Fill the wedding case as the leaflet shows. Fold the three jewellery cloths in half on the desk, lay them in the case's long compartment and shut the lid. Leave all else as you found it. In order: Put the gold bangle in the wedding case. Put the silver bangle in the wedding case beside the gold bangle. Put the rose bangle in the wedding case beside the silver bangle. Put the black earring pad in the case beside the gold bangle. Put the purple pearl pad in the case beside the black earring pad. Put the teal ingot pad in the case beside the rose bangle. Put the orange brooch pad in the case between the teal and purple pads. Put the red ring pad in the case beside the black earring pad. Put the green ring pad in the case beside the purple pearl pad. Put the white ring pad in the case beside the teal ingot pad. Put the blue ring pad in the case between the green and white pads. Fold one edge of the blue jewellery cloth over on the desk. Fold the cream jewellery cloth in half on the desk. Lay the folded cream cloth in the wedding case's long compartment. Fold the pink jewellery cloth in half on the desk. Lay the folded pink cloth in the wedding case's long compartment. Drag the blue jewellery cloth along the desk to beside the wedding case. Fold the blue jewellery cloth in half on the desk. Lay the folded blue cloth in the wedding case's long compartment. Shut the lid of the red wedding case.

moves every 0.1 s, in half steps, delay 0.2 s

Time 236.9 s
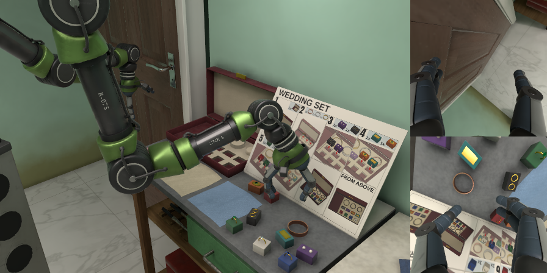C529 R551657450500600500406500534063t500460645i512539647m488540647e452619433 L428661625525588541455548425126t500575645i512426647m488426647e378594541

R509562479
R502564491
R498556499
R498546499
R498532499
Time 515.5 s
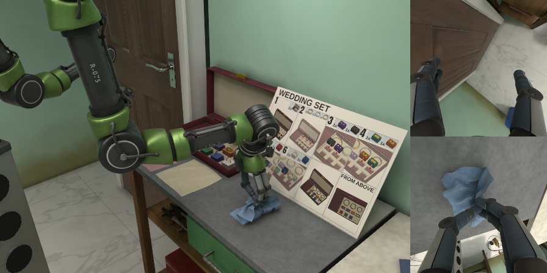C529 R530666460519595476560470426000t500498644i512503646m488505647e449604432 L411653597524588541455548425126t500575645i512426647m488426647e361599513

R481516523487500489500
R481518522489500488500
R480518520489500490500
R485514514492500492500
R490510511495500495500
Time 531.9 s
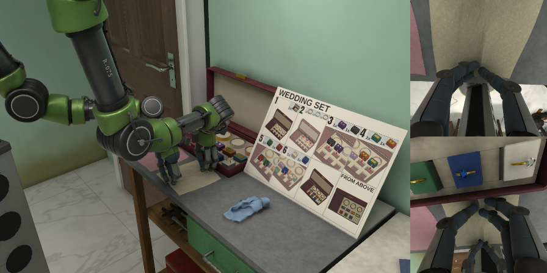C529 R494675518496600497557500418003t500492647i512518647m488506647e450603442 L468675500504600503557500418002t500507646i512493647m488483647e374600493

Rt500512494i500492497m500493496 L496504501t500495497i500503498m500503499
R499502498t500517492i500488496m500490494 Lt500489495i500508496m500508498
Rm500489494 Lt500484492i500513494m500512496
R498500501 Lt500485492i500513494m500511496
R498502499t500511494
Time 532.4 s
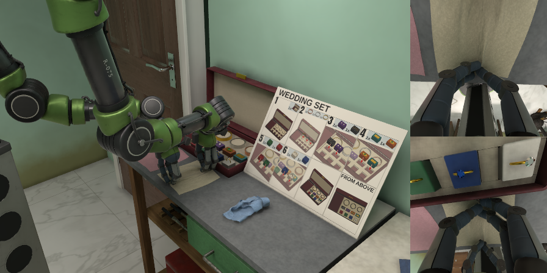C529 R494676518495600497557500418000t500499644i512510645m488503646e450603442 L468675500504600503557500418000t500502645i512496647m488488645e374600493

L498504499
Lm500506498
hold
hold
hold
R498504499
hold
R498502499
hold
hold
hold
hold
R498504499
hold
R498502499
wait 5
R499500498 L498502499
R499498498 L498498499
R498490499 L498492499
R498484499 L498484499
R498476499 L498476499
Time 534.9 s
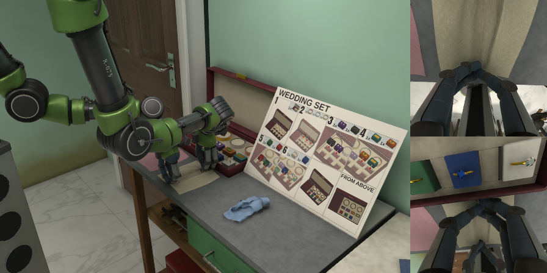C529 R494676518496600497558500418000t500499643i512510645m488504646e450603442 L468675500504600503557500418000t500500644i512496647m488492644e374600493

R498474499 L498474499
R498474499 L498474499
R498476499 L498476501
R498482501 L498482501
R498488501 L498488501t500491494i500511494
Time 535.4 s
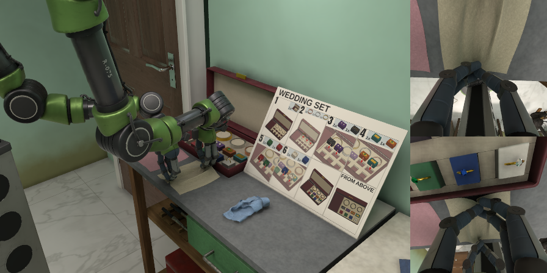C529 R494671518496600497557500418000t500500643i512510645m488504646e450603441 L468671500504600503557500418000t500500644i512496647m488492644e373600493

L498492499
hold
Li500511495
Lt500496498i500506498m500500499
Lt500502501i500501500m500495502
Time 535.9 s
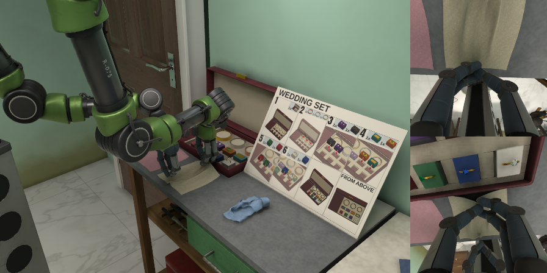C529 R494669518496600497557500418000t500500643i512510645m488504646e450603441 L468669500504600503557500418000t500500643i512497646m488493644e372600493

L498500501t500503501
L498502501498500501500t500508501i500495500m500493502
L499504502499500502500t500519501i500484500m500488501
L499510504497498505500t500524501i500481500m500485501
L498514507497498505500t500520500i500480500m500488500
L498516507495498505500t500511500
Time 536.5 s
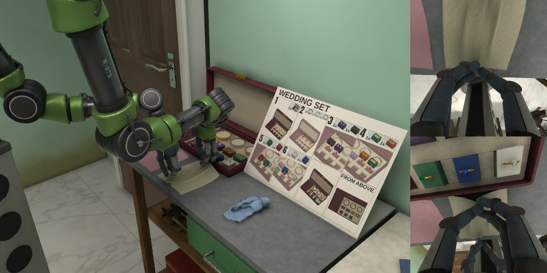C529 R494669518496600497557500418000t500500643i512510645m488504646e450603441 L468669500503600503557500418006t500510645i512491647m488484646e373600493

L497516505497498505500t500504500i500493500
L499518502i500498500
L498518501m500499500
L498514501
L498510501
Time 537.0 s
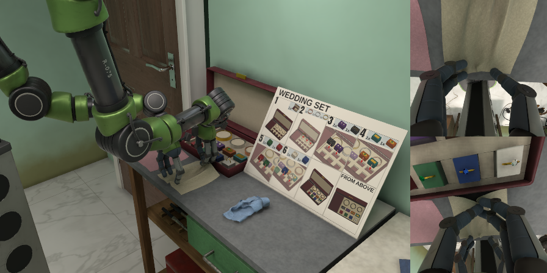C529 R494669518496600497557500418000t500500643i512510645m488504646e450603441 L468673501499600500558501419040t500530645i512472647m488473646e376599494

hold
L498502499
hold
hold
hold
hold
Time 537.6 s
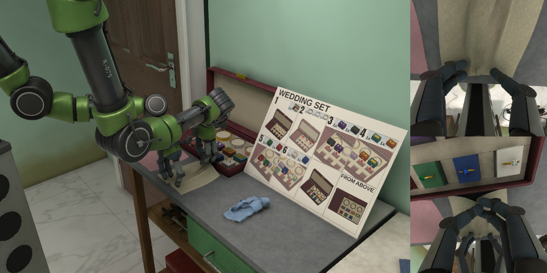C529 R494669518496600497557500418000t500500643i512510645m488504646e450603441 L468675501499600501558501419041t500530645i512472647m488472646e377599494

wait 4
L498500501
L498502501
L498504501
L498506499
hold
Lt500499500
L498504501
hold
Li500501500
Lt500500501
hold
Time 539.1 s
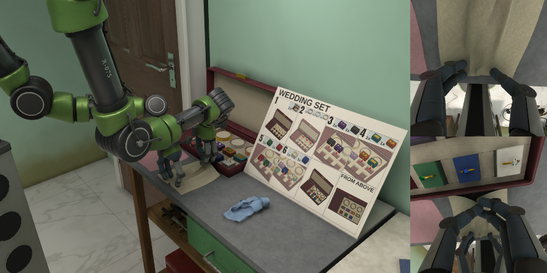C529 R494669518496600497557500418000t500500643i512510645m488504646e450603441 L468675501500600500559501419040t500529645i512472646m488472646e377599494

Lm500500501
hold
Lt500498500i500502500m500501500
L496504499t500494500i500505500m500505500
hold
L496502499i500505500m500505500
L496504499t500494499i500505500m500506499
Lt500494499i500505500
Lt500494500i500505500m500506500
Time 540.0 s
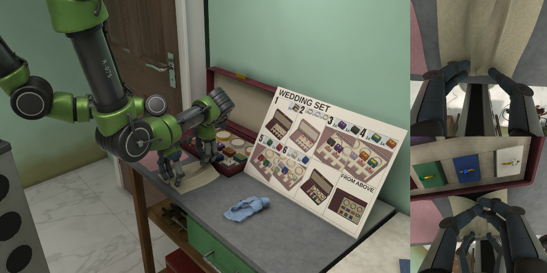C529 R494669518496600497557500418000t500500643i512510645m488504646e450603441 L468675501500600500559501419033t500525646i512477646m488474647e377599494

Li500505500
Lt500495500i500505500m500505500
Lt500494499i500505500m500505500
Lt500493499i500505500m500505500
L494506502i500505500m500505500
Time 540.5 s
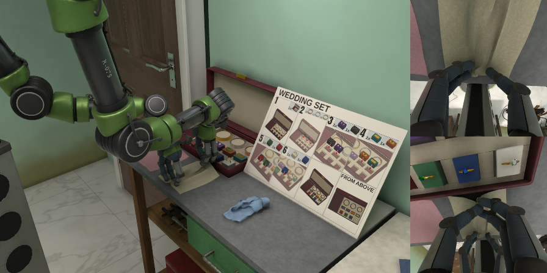C529 R494669518496600497557500418000t500500643i512510645m488504646e450603441 L468675501500600500558500419022t500521646i512484646m488480647e377599494

Lt500494500i500505500m500506500
Lt500495500i500505500
L498504499t500495500i500505500m500506500
Lt500494500i500506500m500501500
Lt500494500i500506500
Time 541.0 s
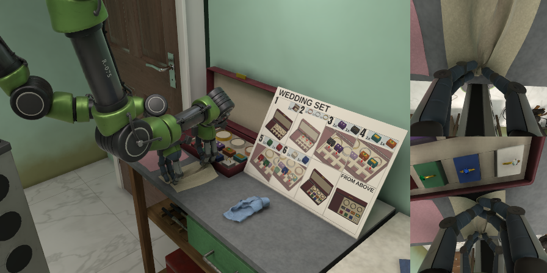C529 R494669518496600497558500418000t500500643i512510645m488504646e450603441 L468675502500600501559501419010t500514646i512490647m488485647e377599494

L499504496t500494499i500502499
Lt500494499
Lt500494500
Li500502499
Lt500494497i500506498m500506498
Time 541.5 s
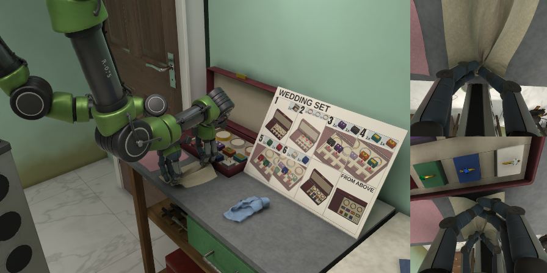C529 R494669518496600497557500418000t500500643i512510645m488504646e450603441 L468675502499600501559501419002t500507646i512491647m488485647e377599494

L496504499t500487493i500513495m500513496
Lt500480488i500519492m500518493
Lt500481488i500520491m500515493
hold
Lm500510495
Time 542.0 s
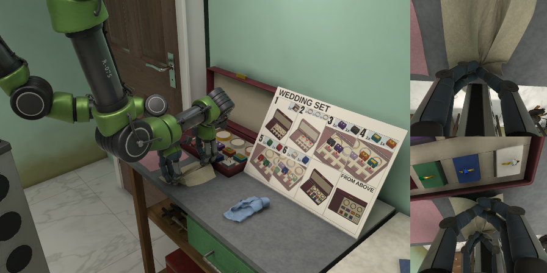C529 R494669518496600497557500418000t500500643i512510645m488504646e450603441 L468675501500600501558501419000t500503645i512491647m488493645e377599494

L498504499t500483490
Lm500509496
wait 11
R498496499 L496502499
R498496499500502500500 L496498499499502498500
R498494499 L495492497501502496500
R496494499 L495484497503504495500
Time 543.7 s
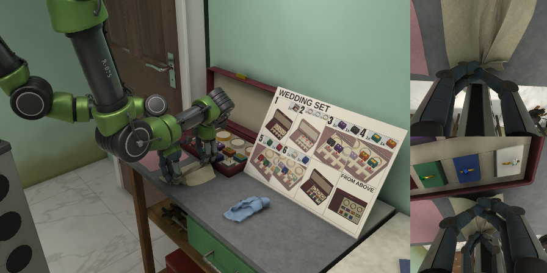C529 R494669518496600497557500418000t500500643i512510645m488504646e450603441 L468675501500600501559501419000t500501643i512492647m488495644e377599494

R496490499499502502500 L495474495504504493500
R494488500 L495468495504504493500
R496484501 L495466495504502493500
R494482502 L495468497
R494478502 L495468497
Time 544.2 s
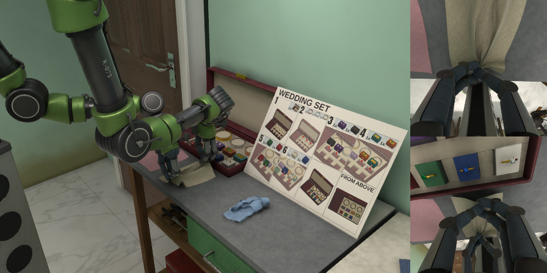C529 R494667518494600496556500417000t500500643i512510645m488504646e449603441 L468671501504600503556500417000t500500643i512492647m488495644e373600493

R494474502500498500500 L496468499500498500500
R496472499 L496466499
R496472499500498500500 L496466499
R496472501500498500500 L495466497500498500500
R494474502 L495466497
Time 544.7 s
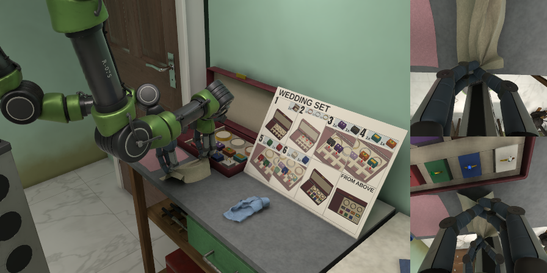C529 R493663518494600496557500418000t500500643i512510645m488504646e449603441 L467664500505600504557500418000t500500643i512492647m488495644e370601492

R496474501500498500500 L495470497500498500500
R496478501500498500500 L498474499500498500500
R496482501 L498480499
R496488501500498500500 L498486499
hold
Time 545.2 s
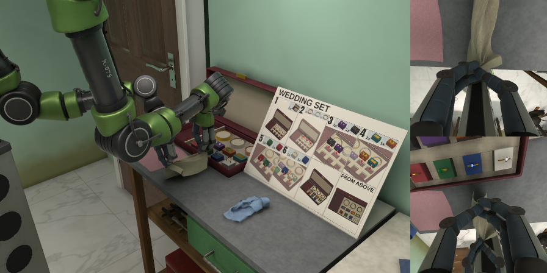C529 R493658518494600496558500418000t500500643i512510645m488504646e449603441 L467658500505600504558500418000t500500643i512492647m488495644e369601492

hold
hold
hold
hold
hold
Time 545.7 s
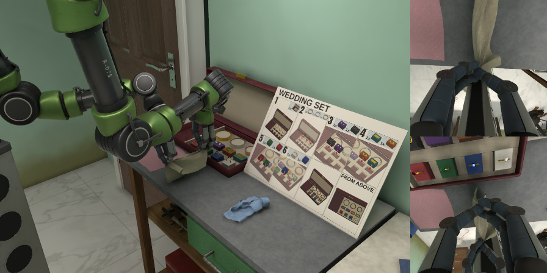C529 R492656519494600496559500419000t500500643i512510645m488504646e449603441 L467656500505600504558500419000t500500643i512492647m488495644e369601492

hold
hold
hold
hold
hold
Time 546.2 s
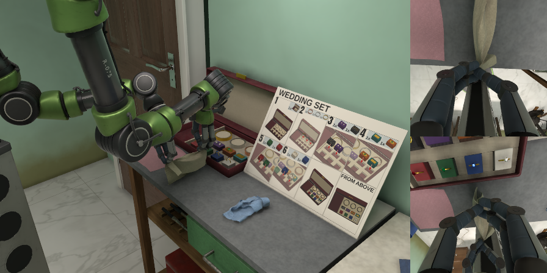C529 R492656519494600496559500419000t500500643i512510645m488504646e449603441 L467656500505600504558500419000t500500643i512493647m488495644e369601492

hold
hold
hold
Lt500487492
hold
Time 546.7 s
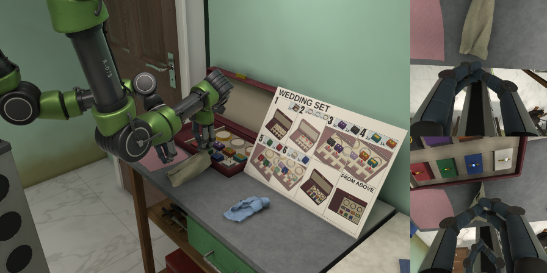C529 R492656519494600496559500419000t500500643i512510645m488504646e449603441 L467656500505600504558500419000t500499642i512496646m488495644e369601492

hold
L497500503i500514493
L498502507501502498500t500495496i500506496m500503498
L495508514505504495500t500513501i500490500m500490501
L493512520507508494500t500527503i500480501m500480503
L491516527508510492500t500526503i500478501m500480503
L490518532510512489500t500518502
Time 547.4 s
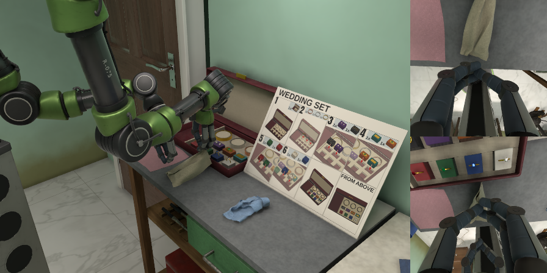C529 R492656519494600496559500419000t500500643i512510645m488504646e449603441 L467657501507600505557500418000t500501642i512495645m488493644e369601492

L490520534510512489500t500507500i500493500
L492520533512512489500m500498500
L495522530510510491500
L499526527508508492500t500499500
L504530522m500501500
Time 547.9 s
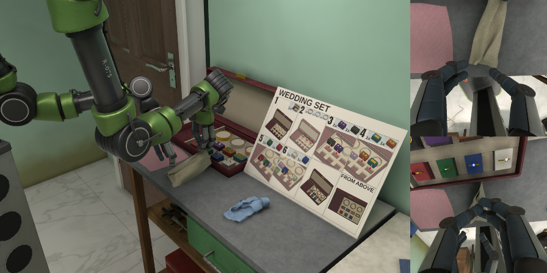C529 R492656519494600496559500419000t500500643i512510645m488504646e449603441 L465661508514598511550502414037t500528645i512474647m488474647e366602492

L508532516
L508536508
L505538505
L502536501
L498530501
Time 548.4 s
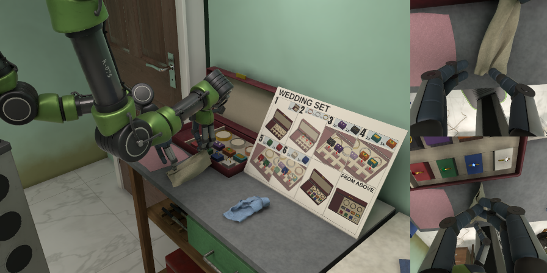C529 R492656519494600496559500419000t500500643i512510645m488504646e449603441 L466668513518597513547503412036t500527645i512474647m488474647e367602494

L498522499
L498514499
hold
L498502499
hold
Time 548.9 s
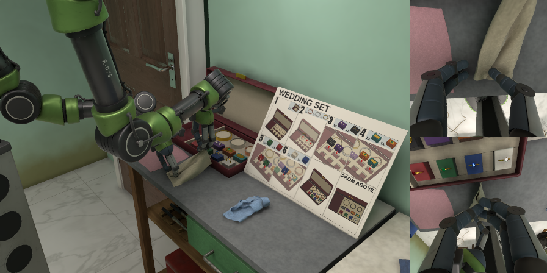C529 R492656519494600496559500419000t500500643i512510645m488504646e449603441 L467674513518597514547504412036t500527645i512474647m488474647e368601494

hold
Lt500496500i500505500m500505500
hold
Lt500496500i500505500m500505500
Lt500496501i500505500m500506500
Lt500496501i500505500m500506500
